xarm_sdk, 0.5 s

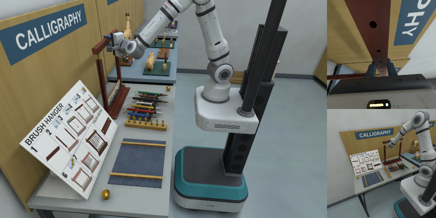R 666 -16 378, 79 -61 0, 1 1 100, 28. Base. Camera 285 1047 687, 6 -83 -56, -100 -8 2
arm.set_servo_cartesian([666.2, -16.2, 377.9, 90.1, 0.5, 52.6])
arm.set_gripper_position(216)
base.move(0.0, 0.0, 0.0)

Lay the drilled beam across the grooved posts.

arm.set_servo_cartesian([666.6, -16.3, 375.9, 90.3, 0.1, 52.5])
arm.set_gripper_position(0)
base.move(0.1, 0.1, 0.0)
